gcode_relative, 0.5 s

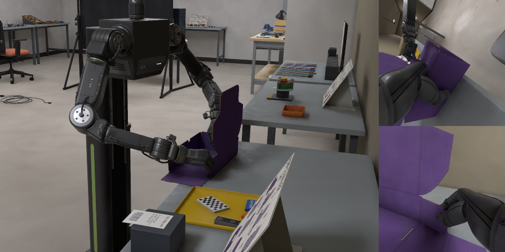R 487 -153 870, 23 67 -71, 91 11 40, 0, tips 14 35 103, 18 45 106, 5 42 105, -10 38 102, -24 40 91. L 372 132 843, 34 1 -94, -1 100 0, 3, tips 13 -28 103, 18 -44 105, 1 -43 104, -11 -42 102, -23 -42 92. Base. Camera 1200 -1564 1458, -48 84 -27, 87 50 2

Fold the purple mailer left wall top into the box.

T1 G91 G1 X-0.5 Y-0.1 Z0.3
T2 G91 G1 X0.1 Y-0.5 Z-8.2 A1.6 B-0.4 C0.4 S0.0
T2 M100 (ring) -0.3 0.9 -1.2
T2 M100 (little) 0.7 1.1 -0.8
